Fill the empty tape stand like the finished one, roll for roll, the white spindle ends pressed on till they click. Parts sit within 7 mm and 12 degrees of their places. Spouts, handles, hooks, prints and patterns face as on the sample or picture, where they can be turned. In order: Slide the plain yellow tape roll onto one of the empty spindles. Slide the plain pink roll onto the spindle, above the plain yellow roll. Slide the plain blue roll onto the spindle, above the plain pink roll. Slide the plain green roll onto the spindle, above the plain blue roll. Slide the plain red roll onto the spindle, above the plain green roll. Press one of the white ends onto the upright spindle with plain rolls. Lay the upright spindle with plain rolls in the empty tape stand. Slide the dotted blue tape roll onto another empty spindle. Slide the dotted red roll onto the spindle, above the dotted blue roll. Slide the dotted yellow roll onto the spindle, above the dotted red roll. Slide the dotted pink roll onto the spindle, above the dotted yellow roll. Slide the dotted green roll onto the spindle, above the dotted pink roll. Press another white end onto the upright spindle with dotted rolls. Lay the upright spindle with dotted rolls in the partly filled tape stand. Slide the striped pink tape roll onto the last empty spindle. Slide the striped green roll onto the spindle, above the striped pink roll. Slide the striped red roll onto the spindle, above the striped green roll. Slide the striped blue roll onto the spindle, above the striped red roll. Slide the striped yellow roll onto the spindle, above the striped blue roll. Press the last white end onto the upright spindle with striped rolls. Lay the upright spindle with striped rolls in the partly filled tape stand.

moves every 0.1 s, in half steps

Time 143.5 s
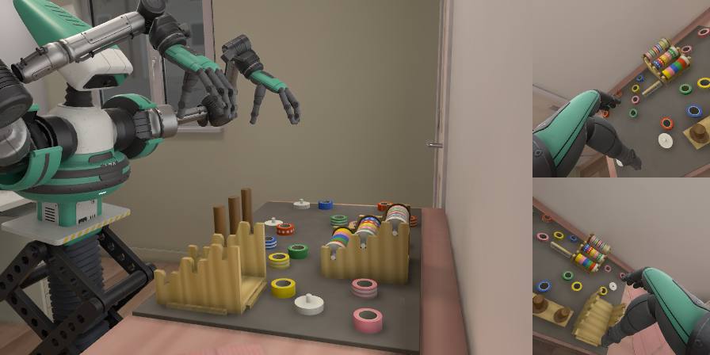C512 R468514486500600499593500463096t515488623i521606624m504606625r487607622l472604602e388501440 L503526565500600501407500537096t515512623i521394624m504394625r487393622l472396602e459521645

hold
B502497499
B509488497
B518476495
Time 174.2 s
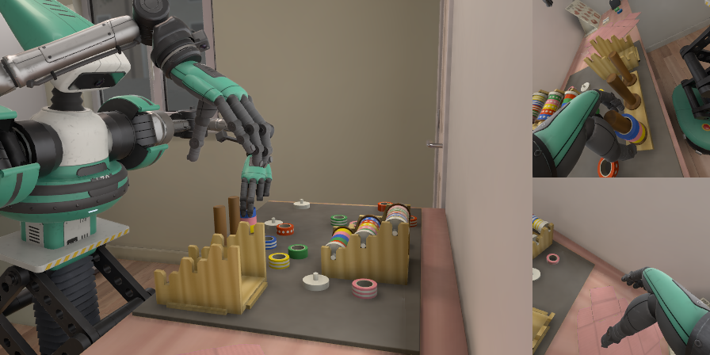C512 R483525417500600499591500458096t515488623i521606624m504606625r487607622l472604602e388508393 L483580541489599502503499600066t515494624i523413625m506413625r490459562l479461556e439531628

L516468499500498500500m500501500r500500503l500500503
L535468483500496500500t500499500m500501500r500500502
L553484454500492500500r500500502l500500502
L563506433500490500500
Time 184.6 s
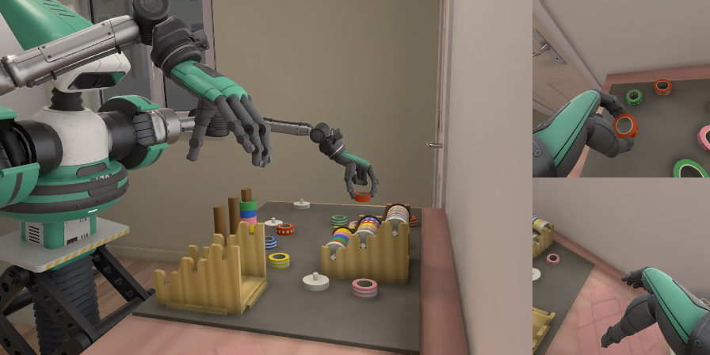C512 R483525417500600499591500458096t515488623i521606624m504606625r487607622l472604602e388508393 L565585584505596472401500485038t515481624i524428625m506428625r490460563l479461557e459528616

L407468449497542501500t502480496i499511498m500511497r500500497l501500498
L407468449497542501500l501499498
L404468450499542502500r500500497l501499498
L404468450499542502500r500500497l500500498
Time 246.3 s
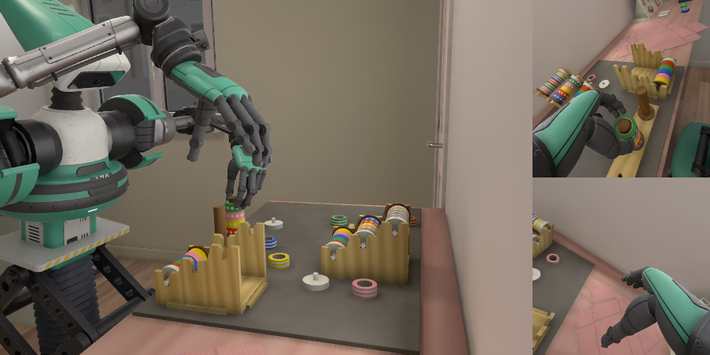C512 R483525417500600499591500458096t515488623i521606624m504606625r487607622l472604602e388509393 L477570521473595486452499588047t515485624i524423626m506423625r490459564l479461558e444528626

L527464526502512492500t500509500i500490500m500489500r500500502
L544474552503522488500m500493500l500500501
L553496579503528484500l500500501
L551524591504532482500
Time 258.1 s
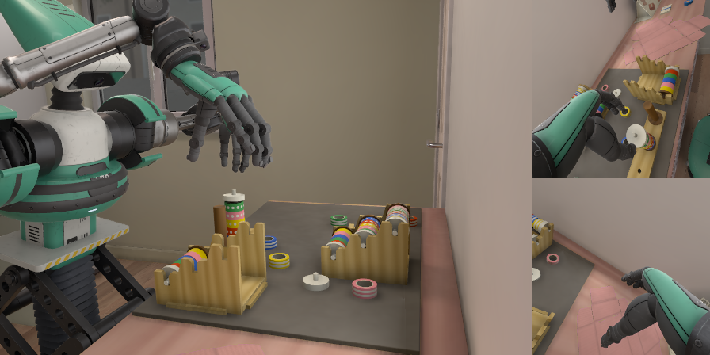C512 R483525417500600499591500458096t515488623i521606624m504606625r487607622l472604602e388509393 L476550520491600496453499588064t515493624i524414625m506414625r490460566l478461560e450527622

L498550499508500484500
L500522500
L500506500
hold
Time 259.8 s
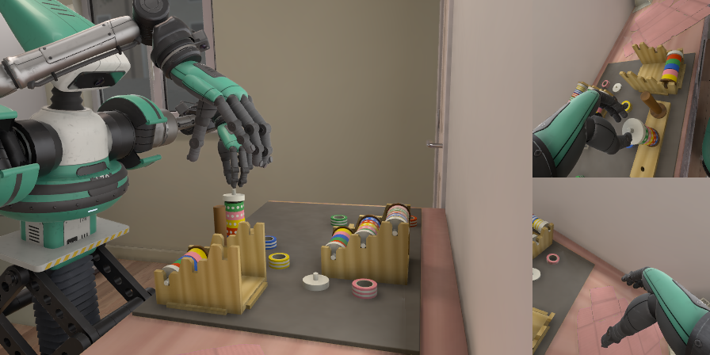C512 R483525417500600499591500458096t515488623i521606624m504606625r487607622l472604602e388509393 L477557520499600500453499588026t515474624i524433625m506433625r490460566l478461560e449527623

Lt500499500i500502500
L500502500502500501500t501495499i500502500m500502499r500500499
L502506501t501489498i499505499m500505498r500500497l501499498
Lt500500501i500500501m501500500r499500500l501500500
Lt500504501i500499500m500498501r500500501
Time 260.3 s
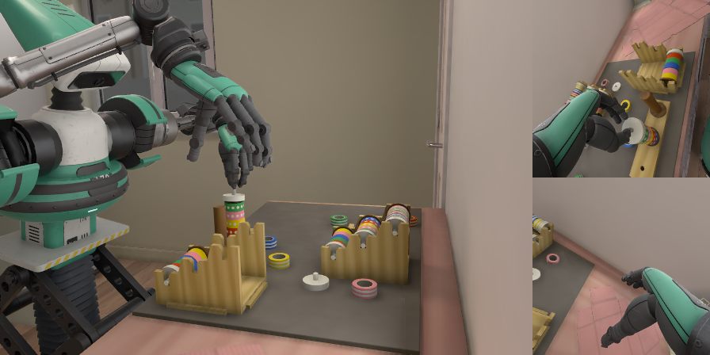C512 R483525417500600499591500458096t515488623i521606624m504606625r487607622l472604602e388509393 L477558521499600501453498588016t516467624i523436625m506436624r490460565l479460558e449527623

hold
Lt500502500
hold
hold
L500500500500510500500
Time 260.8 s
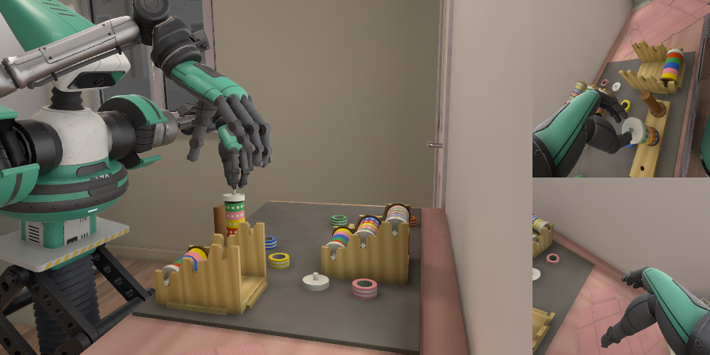C512 R483525417500600499591500458096t515488623i521606624m504606625r487607622l472604602e388509393 L477558521499600501453499588024t515473625i523434625m506434625r490460566l479461560e449527623

L498502499500520500500
L498504499500528500500
L497506501498534499500
L499506502499538497500
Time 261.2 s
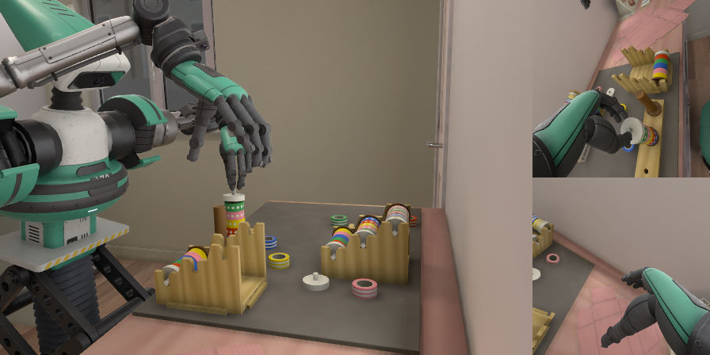C512 R483525417500600499591500458096t515488623i521606624m504606625r487607622l472604602e388509393 L477559520499600501467498594024t515473625i523434625m506434625r490460566l479461560e449527623

L499506502501540498500
L498506499500540500500
L498506499500538500500
L497506501500534500500
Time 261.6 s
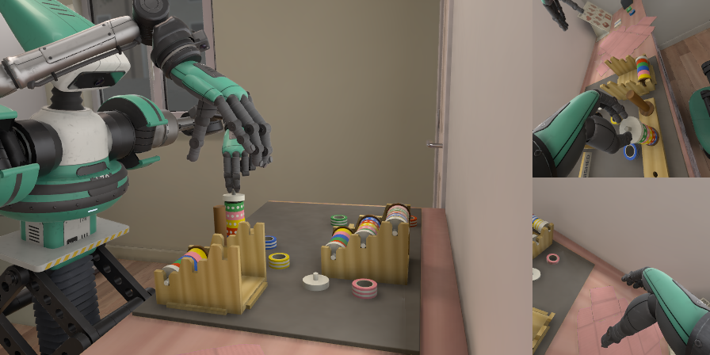C512 R483525417500600499591500458096t515488623i521606624m504606625r487607622l472604602e388509393 L476560521500600501498499600024t515473625i523434625m506434625r490460566l479461560e451529622

L497506501500528500500
L498510499500518500500
L500516500
L499522502
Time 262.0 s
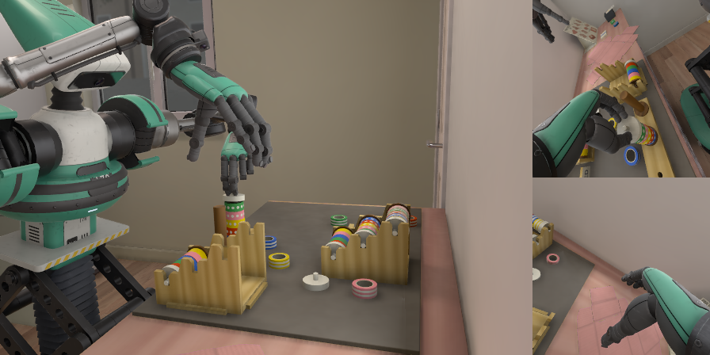C512 R483525417500600499591500458096t515488623i521606624m504606625r487607622l472604602e388509393 L476562521500600501512499599024t515473625i523434625m506434625r490460566l479461560e453530621

L499524502
L499526502
L501534503
hold
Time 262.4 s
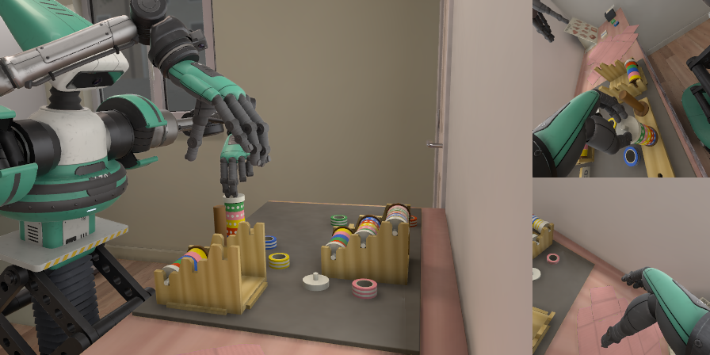C512 R483525417500600499591499458096t515488623i521606624m504606625r487607622l472604602e388509393 L476564520501600500511500599024t515473624i523434625m506434625r490460566l479461560e452530621

L503532504502502501500i501499501
L503522504t500497499i500499500m500501500
L501506503t500492499i500501500m500502500r500500498l500500498
L501490503t500491498i500502499m500503499r500500497
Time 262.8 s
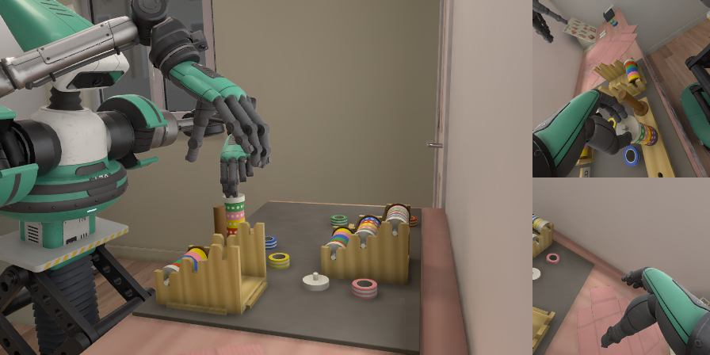C512 R483525417500600499591500458096t515488623i521606624m504606625r487607622l472604602e388509393 L476563520501600501512499599024t515473624i523434625m506434625r490460566l479461559e453530621

L501474503t501490498i500504500m500504499r500500497l501500497
L500474500t500505501i500499501m500498501r500500502l500500502
Lr500500502l500500502
hold
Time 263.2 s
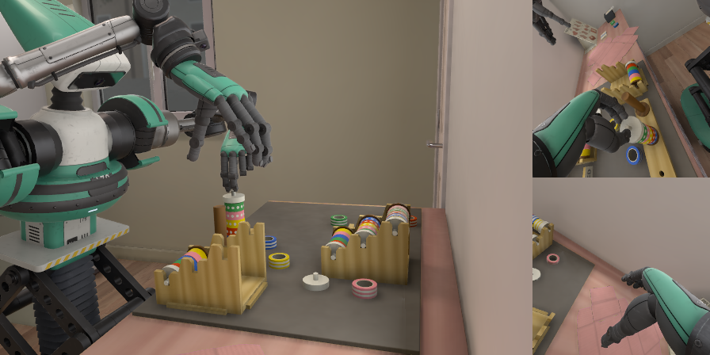C512 R483525417500600499591500458096t515488623i521606624m504606625r487607622l472604602e388509393 L476560521501600501512499599017t516468623i524435625m506436625r490460565l479461558e453530620

Lr500500501
hold
hold
L500504500498496508500t500505500i500495500m500495500
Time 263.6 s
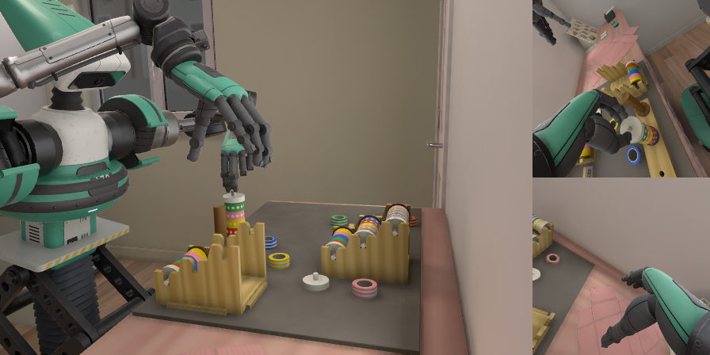C512 R484525417500600499591500458096t515488623i521606624m504606625r487607622l472604602e388509393 L476560521501600501512499599024t515472624i523434625m506434625r490460566l479461559e453530620

L502508501497492516500t500511500i500489500m500489500
L505514503495488524500t500516500i500485500m500485500
L507520503494486531500t500516500i500485500m500485500
L507522503492486534500
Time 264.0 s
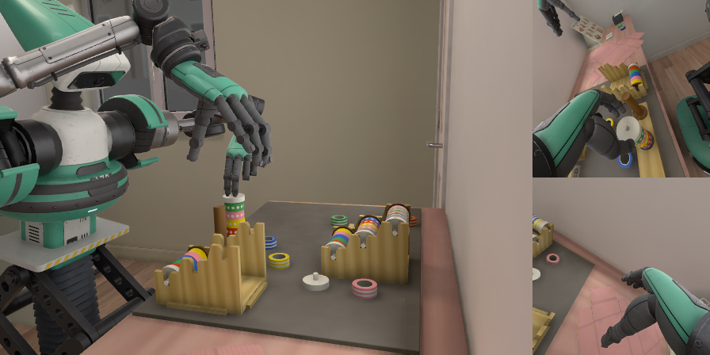C512 R483525417500600499591500458096t515488623i521606624m504606625r487607622l472604602e388509393 L476563521485599498504503600054t515488624i524419626m506418626r490460566l479461559e453530621

L507522503492486534500t500505500
L505522503493486532500
L505524503495484533500
L508522502494484535500
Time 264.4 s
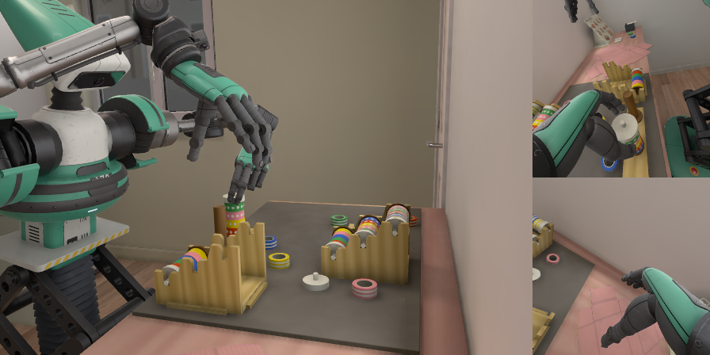C512 R483525417500600499591500458096t515488623i521606624m504606625r487607622l472604602e388509393 L477567521462592490493508599064t515493624i524414626m506414625r490460566l479461559e452531621

L507524503492486534500
L505524503493486532500
L505524503493484532500
L505524503492484534500
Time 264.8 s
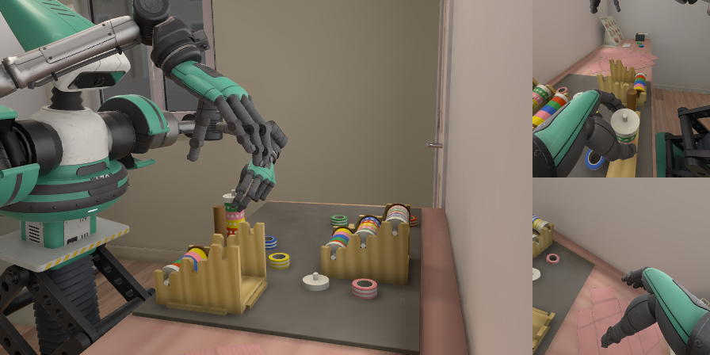C512 R484525417500600499591500458096t515488623i521606624m504606625r487607622l472604602e388509393 L477571521445581482482509598064t515493624i524414626m506414625r490460566l479461559e452533621

L505524504492486534500
L503524504495486533500
L504524502495486533500
L503526504492484534500
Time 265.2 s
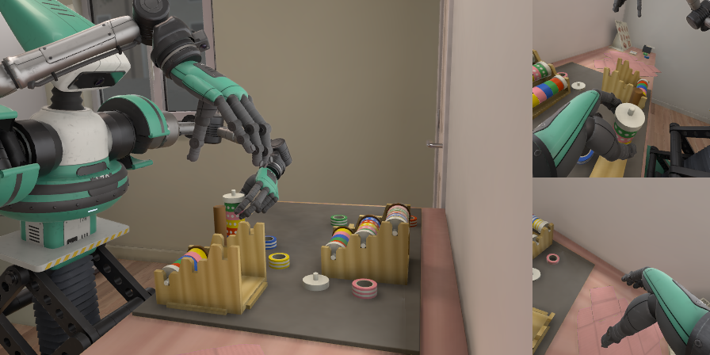C512 R483525417500600499591500458096t515488623i521606624m504606625r487607622l472604602e388509393 L478576521428563471468507594064t515493624i524414626m506414625r490460566l479461559e452535621

L503526504492484534500
L505524504493486532500
L503524504494488531500
L501520503497490525500
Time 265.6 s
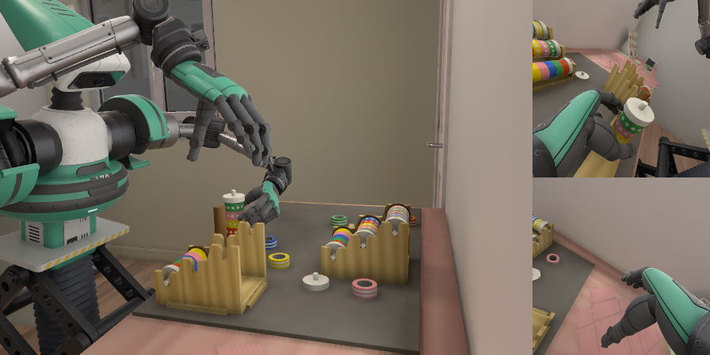C512 R483525417500600499591500458096t515488623i521606624m504606625r487607622l472604602e388509393 L478580522419542460457502590064t515493624i524414626m506414625r490460566l479461559e452537620

L499514502498492519500
L500506500497494510500
L500502500
hold
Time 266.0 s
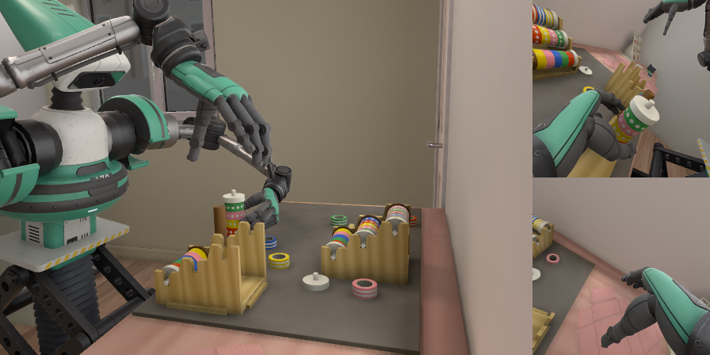C512 R483525417500600499591500458096t515488623i521606624m504606625r487607622l472604602e388509393 L478582522417534456453500588064t515493624i524414626m506414625r490460566l479461559e452538620

hold
L498500499t500493500i500505500m500506500
L496502498t500488500i500511500m500511500
Lt500488500i500511500m500512500
L498500499t500489500i500512500m500512500
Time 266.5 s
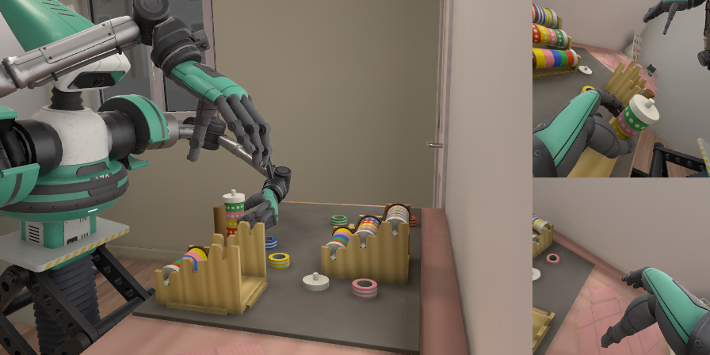C512 R483525417500600499591500458096t515488623i521606624m504606625r487607622l472604602e388509393 L477582521417535456453500588044t515483624i524423626m506424626r490460566l479461559e452538620

Lt500490500m500505500
L500494500t500496499i500502499m500502499
L499474502t501483496i499507498m500507497r500499498l500500498
L498448499t503472492i498513497m500513495r500500497
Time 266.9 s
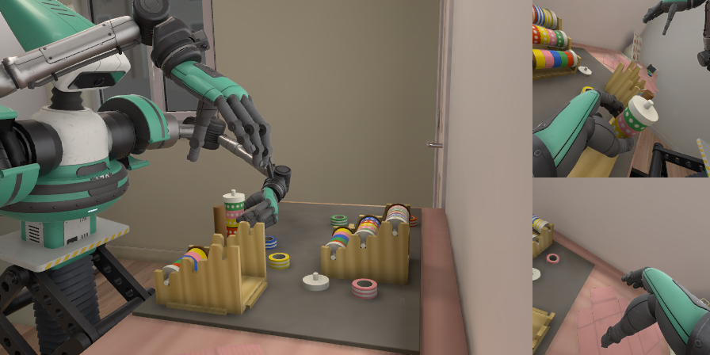C512 R484525417500600499591500458096t515488623i521606624m504606625r487607622l472604602e388509393 L477580522417535456453500588040t514481624i524426625m506426626r490460566l479461559e452537621

L497424492504500497500t504469491i498515497m500515495l501500497
L495410482509498495500t504469490i499517496m499517494r500500497
L493404468516494490500r500500497l501499497
L491406454521492484500t503469491r500500497
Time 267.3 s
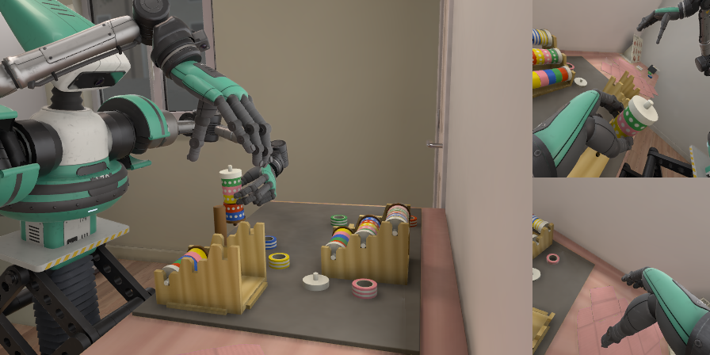C512 R483525417500600499591500458096t515488623i521606624m504606625r487607622l472604602e388509393 L477566519419539457452497588039t515480624i524427625m506426625r490460562l479461556e450532623

L489416444527490482500i498517496r500500497l500500498
L487428438529490481500r500500497l500500498
L486438436530488479500e548502465
L486444436530488479500
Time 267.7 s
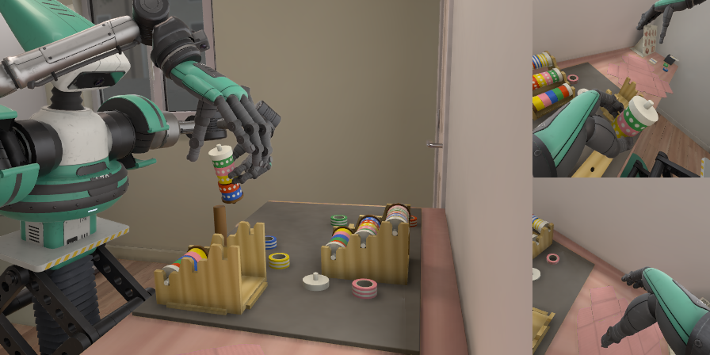C512 R483525417500600499591500458096t515488623i521606624m504606625r487607622l472604602e388509393 L475549506430560462444486582039t515480624i524427625m506427625r491460558l479460553e456533618

L486448436530486479500r499499498l500499499
L489456435530486479500
L489458435528488478500
L487458434530488479500r500498499l500499499
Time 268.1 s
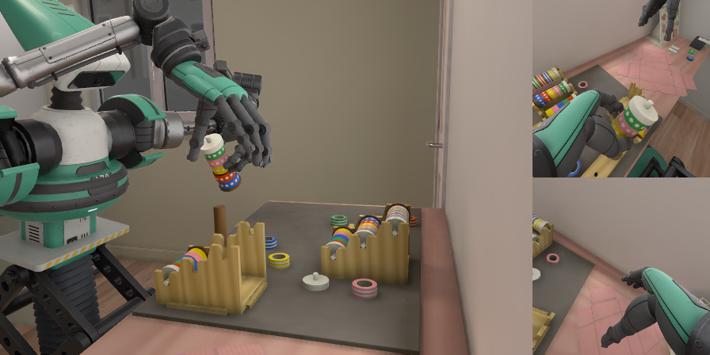C512 R483525417500600499591500458096t515488623i521606624m504606625r487607622l472604602e388509393 L473542495442576470436480574039t515480624i524427625m506427625r490459557l479459552e471531603

L487458434531488477500
L485462435531488477500e547436387
L486470438531488477500
L487478440530488479500
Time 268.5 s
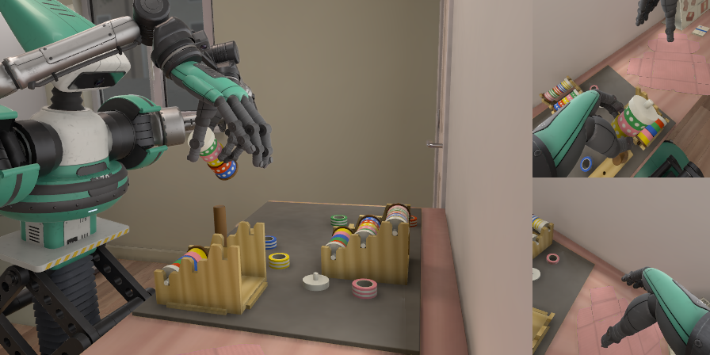C512 R484526417500600499591500458096t515488623i521606624m504606625r487607622l472604602e388509393 L471534480459590486425476562039t515480624i524427625m506427625r490458556l478458551e481519580

L488490441528488478500
L488506446531488477500
L488524450531488477500
L489542453530488479500
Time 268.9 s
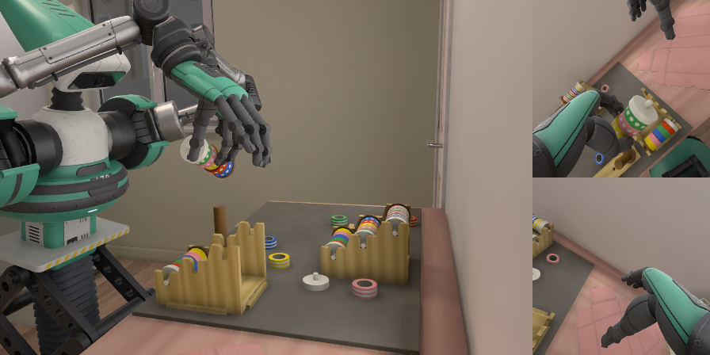C512 R483525417500600499591500458096t515488623i521606624m504606625r487607622l472604602e388509393 L470535470475597504416476549039t515480624i524427625m506427625r490458556l478458551e482509559

L491566458528490478500
L492586465528490478500e482480427
L493600477527490482500e482486436
L497602488521490484500e487502445
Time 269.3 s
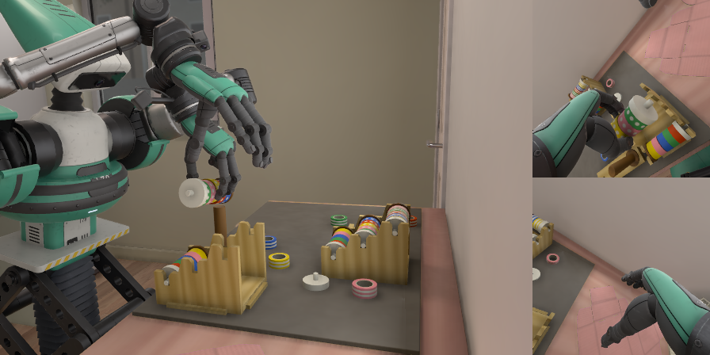C512 R484525417500600499591500458096t515488623i521606624m504606625r487607622l472604602e388509393 L469551463488597523410480538039t515480624i524427625m506427625r490458556l478458551e478505543

L496588494515494487500e493514459
L498566499511496492500
L500532500
hold
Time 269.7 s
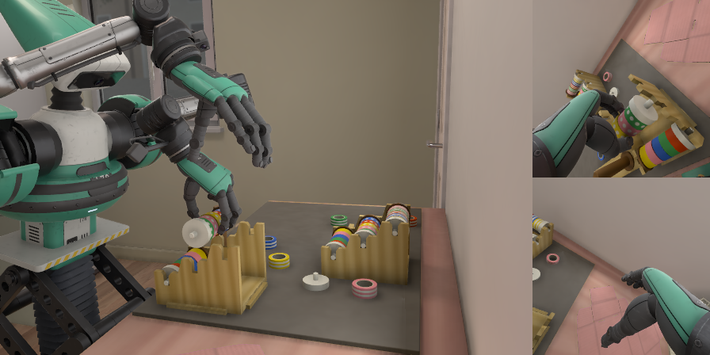C512 R484525417500600499591500458096t515488623i521606624m504606625r487607622l472604602e388509393 L469566462493595531407483533039t515480624i524427625m506427625r490458556l478458551e477508537

hold
hold
hold
hold
L499504502497500501500
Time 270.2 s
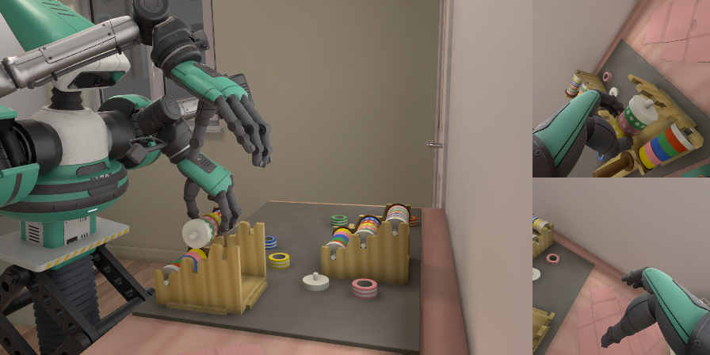C512 R483525417500600499591500458096t515488623i521606624m504606625r487607622l472604602e388509393 L469566462493595531407483533039t515480624i524427625m506427625r490458556l478458551e477508537

L500510504
L500516504497500501500
L499518502
L499516502503500499500
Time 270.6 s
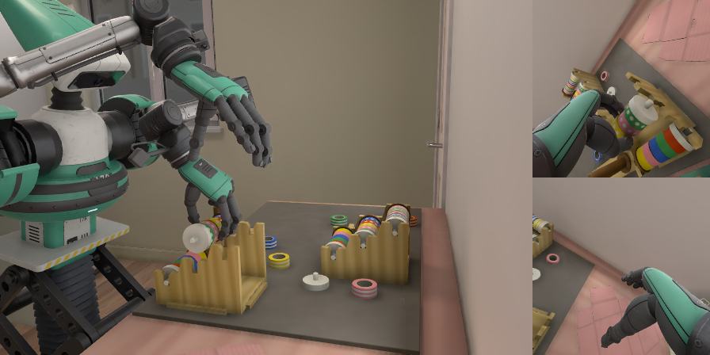C512 R484525417500600499591500458096t515488623i521606624m504606625r487607622l472604602e388509393 L469569463493595529407483534039t515480624i524427625m506427625r490458556l478458551e478510538

L501510503505500498500
L502510501508500497500
L498514499508500497500
L497524496508500497500t504469490m500516495
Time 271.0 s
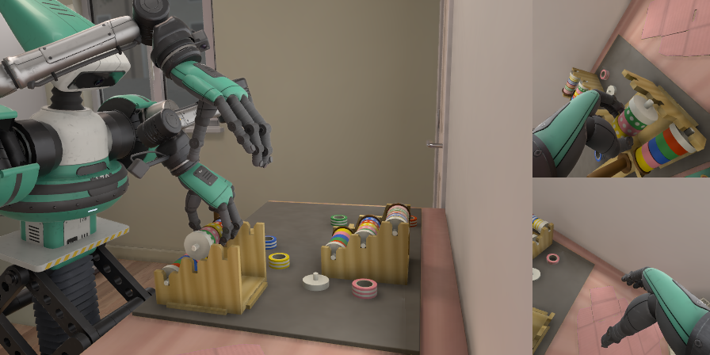C512 R483525417500600499591500458096t515488623i521606624m504606625r487607622l472604602e388509393 L469571463494594534407483533039t515480624i524427625m506427625r490458556l478458551e478511536

L499530497506500496500
L499532497
L499530497
L498526499
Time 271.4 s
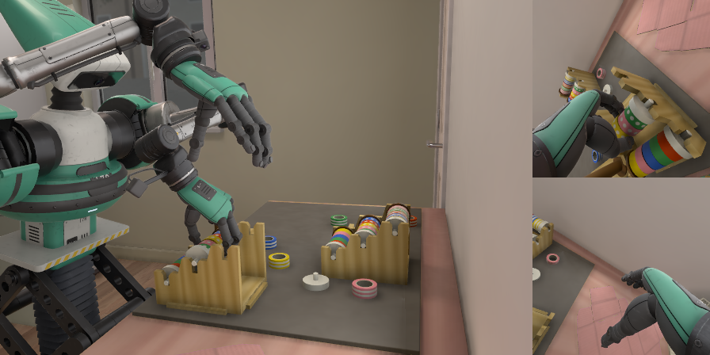C512 R483525417500600499591500458096t515488623i521606624m504606625r487607622l472604602e388509393 L469578463496593537407483532038t516480624i524427625m507427625r490458556l478458551e477514533

L497520501
L500510500
hold
hold
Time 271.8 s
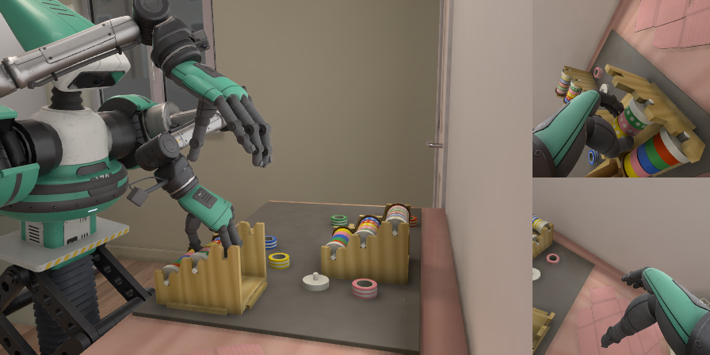C512 R483525417500600499591500458096t515488623i521606624m504606625r487607622l472604602e388509393 L469581463496593536407483532038t516480624i524427625m507427625r490458556l478458551e477515532

hold
hold
Ri501500500r500492501l500499501
Ri502500500m501500500r500462496l502480507
Rm502500500r502437471l505448498
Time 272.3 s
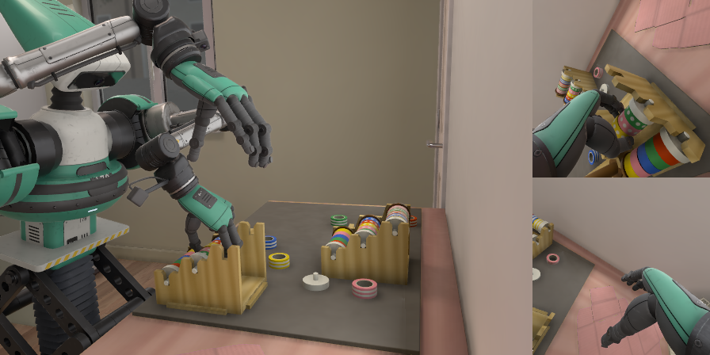C512 R483525417500600499591500458096t515488623i522605624m504606625r487592623l472599605e388509393 L469581463496593536407483532038t516480624i524427625m507427625r490458556l478458551e477515532

Ri502500500m502500500r502448450l507438471
Rr502475452l505460452
Rr501496474l502487464
Rl500500483
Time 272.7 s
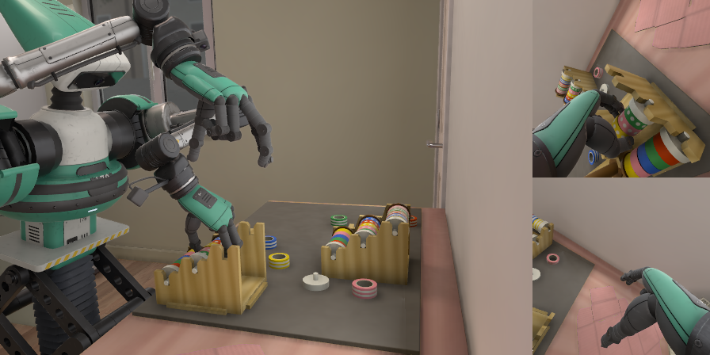C512 R483525417500600499591500458096t515488623i524605624m506606625r490540569l479538565e388509393 L469581463496593536407483532038t516480624i524427625m507427625r490458556l478458551e477515533

hold
Rt500505501i500491501m500494500r500500498l500501497 Lt501484497i499509499m500508498
Rt500511501i500486501m500489500 L497498501t500501500i500501500m500501500
R508502506503500499500t500511501i500487500m500488500 L497496501i500499500m500499500e497494496
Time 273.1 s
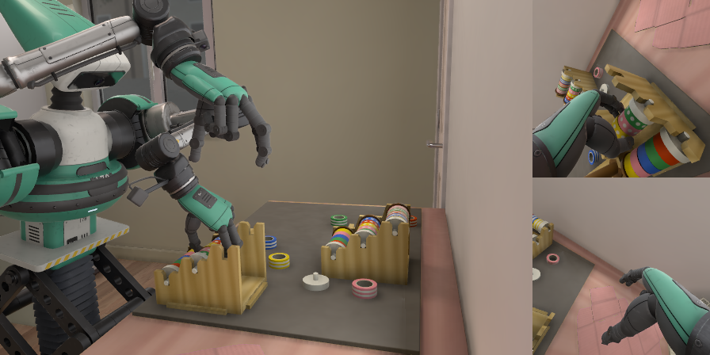C512 R483525417500600499591500458090t515493624i524596626m506600625r490540566l478539560e388509393 L469581463496593536407483532040t516482624i524426626m507426626r490458556l478458551e477515533

R523510516505498498500t500513500i500490500m500488500 L500496500t500501500i500498500m500498500e497494496
R544528528509494495500t500505500i500495500m500494500 L500496500t500501500i500498500m500498500e498494499
R561554538512492494500t500505500i500497500m500495500 Lt500502500i500497500m500498500
R568572544513492495500t500503500m500499500 L500484500t500507500i500492500m500493500r500500503l500501503
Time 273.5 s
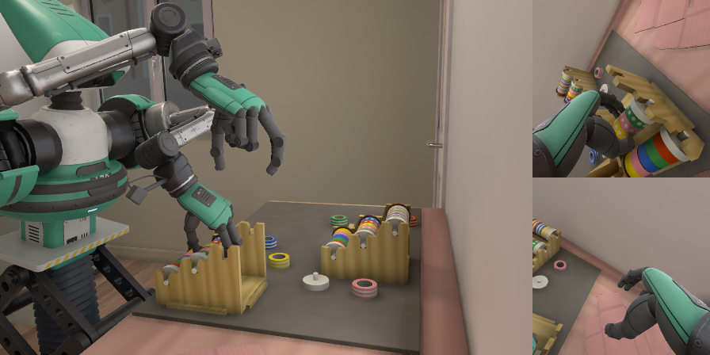C512 R492531422502600505592500461070t515504624i524587625m506590625r490540566l478539560e393511395 L468580463496593536407483532045t516484624i524424626m507424626r490458556l478458551e477514532

R570578547513492495500t500511500i500496500m500496500r500500499l501500499 L502460501t500510500i500490500m500489500r500501504
R571578545513492495500t500501500i500499500m500499500r500501500l501500500 L501432503m500492500r500503504l501502506
R571578545514494494500t500507500i500496500m500495500r500500499l501500499 L502416505t499504500r500501505
R571578545514494494500t500497500i500502500m500499500r500500501l500500501 L513420524496502503500r500501505l500500503
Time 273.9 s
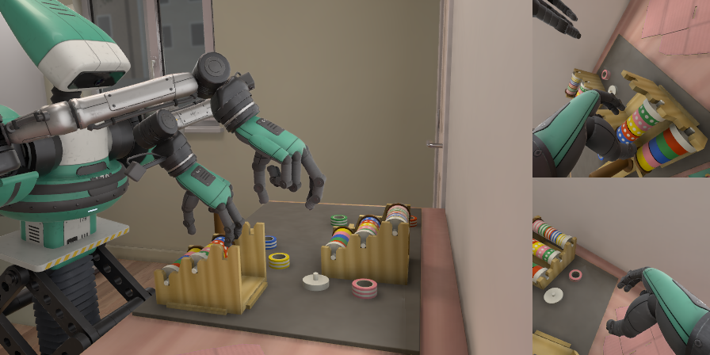C512 R506547432504599515594501467061t515510624i524584625m506587625r490540565l479539559e404518399 L469568463496593536407483532064t515493624i524414626m507414626r490460561l479461557e477509534

R571578545514492494500 L530438557489506504500r500500504l500500502e517474584
R573580546514492494500 L546460584485508504500l500500502e525488623
R572580548514492494500 L554478599481510502500e520502647
R572580548514494494500 L556488605480512504500r500500501
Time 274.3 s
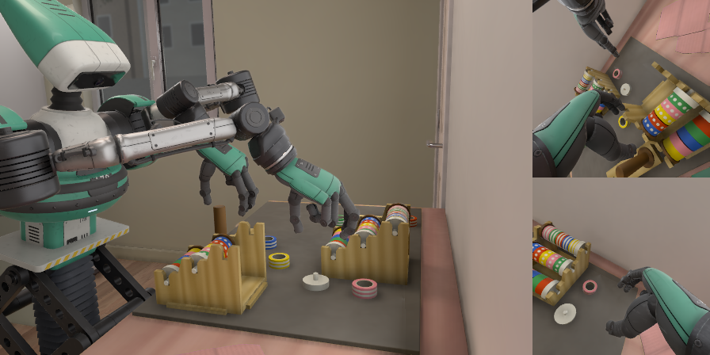C512 R521564442506596526596501472063t515508624i524586625m506586625r490540566l479539560e414527405 L477559477496596527409485539064t515493624i524414626m507414626r490460565l478461559e481507557

R571578545514494494500 L556490605480512504500
R570578545512494493500 L556492605480510504500
R570578543512492493500 L556494605482510505500
R560574538512494494500 L558492606481510502500e442538643
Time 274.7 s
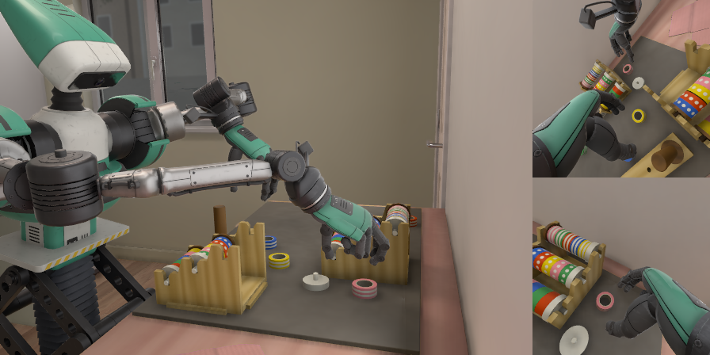C512 R536580452508593535598500478064t515508624i524586625m506586625r490540566l479539560e425536418 L489558498494599513413488548064t515493624i524414626m507414626r490460566l478461559e477515590

R542562524509496495500 L558492606481512502500
R521542512 L558492606480512504500
L556492605480510504500
L557490603480510504500
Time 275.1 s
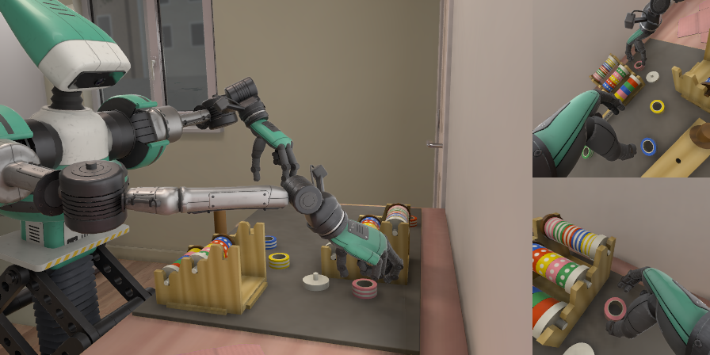C512 R542589456508592539598500480064t515508624i524586625m506586625r490540566l479539560e429541427 L499556517493600502417493556064t515493624i524414626m507414626r490460566l478461559e460523614

L557492603480510504500
L549500588483510503500
R500500500 L533514560488508501500
L518518531494504499500
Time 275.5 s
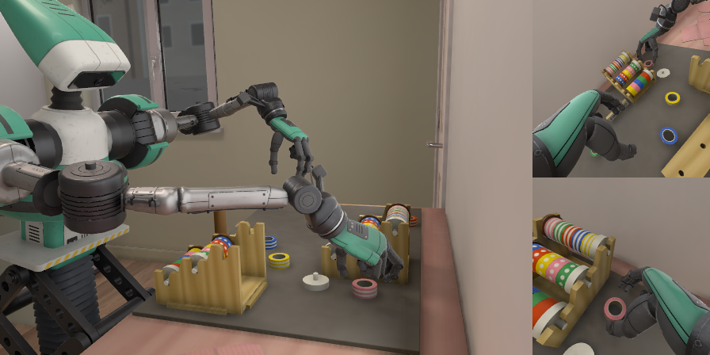C512 R542589456509592539598499480064t515508624i524586625m506586625r490540566l479539560e429541426 L510556537490599488422499563064t515493624i524414626m507414626r490460566l478461559e447527624

L507510512
L501502503500500500500
L498500499
hold
hold
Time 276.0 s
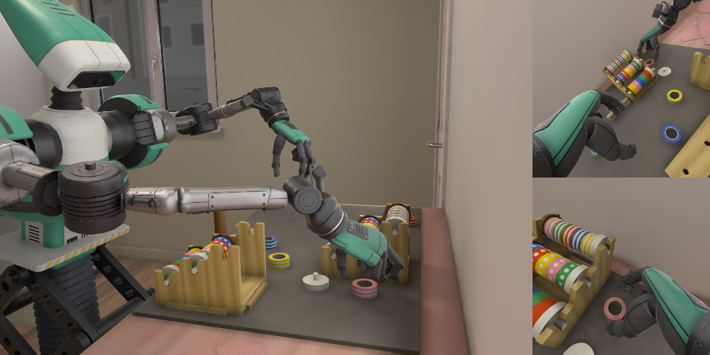C512 R541589456509592539598499480064t515508624i524586625m506586625r490540566l479539560e429541426 L511558538490599487422500563064t515493624i524414626m507414626r490460566l478461559e446528625

hold
L499500497
hold
L498500499
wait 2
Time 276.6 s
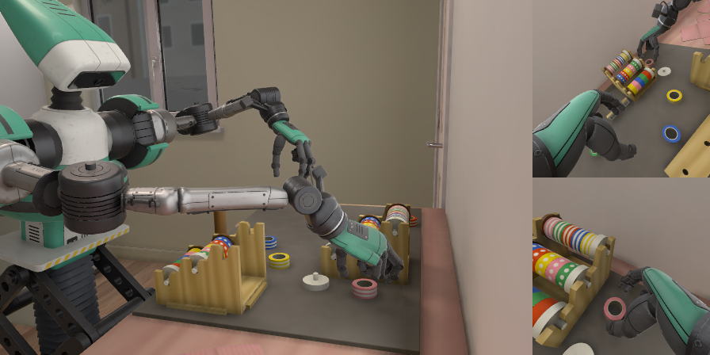C512 R542589456509592539598499480064t515508624i524586625m506586625r490540566l479539560e429541426 L511558538490599487422500563064t515493624i524414626m507414626r490460566l478461559e446528625

R500514504502498501500t500503500i500497500m500497500
R500530509t500504500i500498500m500498500l500500499
R498540508t500514499i499493500m500493499r500500498l500500498
R499534502t500501500i500499500m500499500r500500499l501500500
